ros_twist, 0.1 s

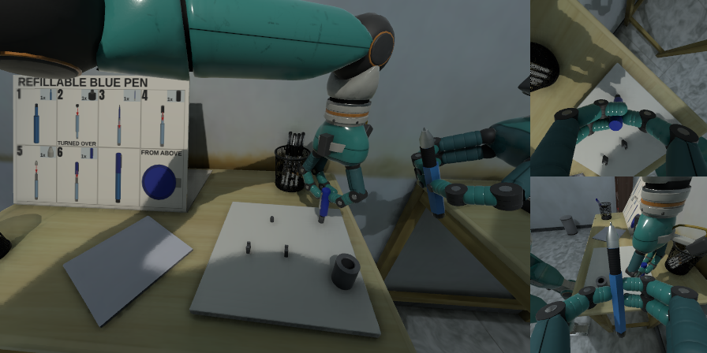R 424 -174 159, 1 85 -52, 100 -2 0, 9, tips 0 -14 129, 12 11 129, -12 12 130. L 493 -79 71, 0 0 -100, -77 -64 0, 1, tips 0 12 129, 12 2 128, -12 -14 131. Base. Head 6 32. Camera 197 9 296, 85 9 -52, 10 -99 0

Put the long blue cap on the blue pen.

right_twist: {linear: {x: 0.000, y: 0.000, z: 0.000}, angular: {x: 0.00, y: 0.00, z: 0.00}}
right_gripper: {position: 0.000}
right_thumb: {thumb_x: 0.000, thumb_y: 0.000, thumb_z: 0.000}
right_index: {index_x: 0.000, index_y: 0.000, index_z: 0.000}
right_middle: {middle_x: 0.000, middle_y: 0.000, middle_z: 0.000}
left_twist: {linear: {x: -0.001, y: -0.001, z: 0.034}, angular: {x: 0.00, y: 0.00, z: 0.00}}
left_gripper: {position: 0.000}
left_thumb: {thumb_x: 0.000, thumb_y: 0.000, thumb_z: 0.000}
left_index: {index_x: 0.000, index_y: 0.000, index_z: 0.000}
left_middle: {middle_x: 0.000, middle_y: 0.000, middle_z: 0.000}
cmd_vel: {linear: {x: 0.000, y: 0.000}, angular: {z: 0.00}}
head: {pan: 0.00, tilt: 0.00}
